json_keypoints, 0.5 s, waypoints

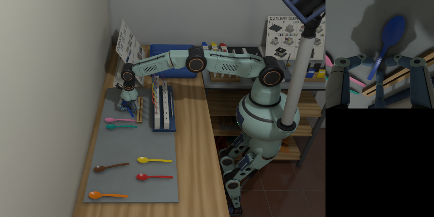R 700 -26 866, 3 -1 -100, -94 -35 -2, 30, tips 0 -22 132, 19 11 132, -22 12 133. Base. Camera 531 1266 1973, -1 -76 -65, -100 0 2
{"arm": {"points": [696.7, -24.6, 985.5, 723.8, -17.3, 866.2, 677.0, -34.9, 864.9], "thumb": [0.0, -22.1, 132.4], "index": [19.0, 10.9, 132.2], "middle": [-21.8, 12.4, 133.3]}, "base": [0.0, 0.0, 0.000]}

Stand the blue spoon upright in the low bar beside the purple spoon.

{"arm": {"points": [700.1, -43.2, 1001.9, 729.2, -33.5, 883.4, 684.0, -50.5, 880.7], "thumb": [0.0, -21.7, 132.4], "index": [19.2, 11.0, 132.2], "middle": [-19.6, 11.1, 133.0]}, "base": [0.0, 0.2, 0.000]}
